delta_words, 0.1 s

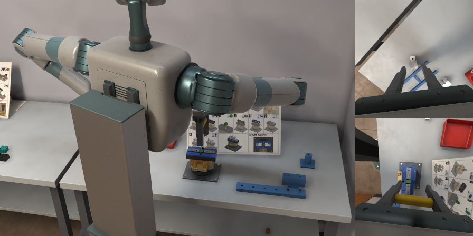R 62 1004 1485, 0 100 0, 31 0 95, 79. L -377 1105 1590, 0 100 0, 74 0 67, 52. Base. Camera 2019, -2 52 85, 100 4 0

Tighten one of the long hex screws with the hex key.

R up 2 away 2 ccw 41 close 10 L right 0 B500500500
